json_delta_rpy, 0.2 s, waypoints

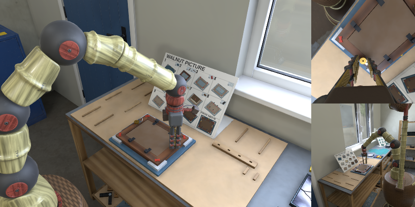R 575 -181 856, 0 -1 -100, 71 70 -1, 29. Camera -37 -628 1597, 61 54 -58, 66 -75 -2

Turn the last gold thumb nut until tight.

{"arm": {"position": {"x": -0.4, "y": 0.5, "z": -0.9}, "rotation": {"roll": 0.1, "pitch": -0.5, "yaw": -27.9}, "grip": 0.12}}
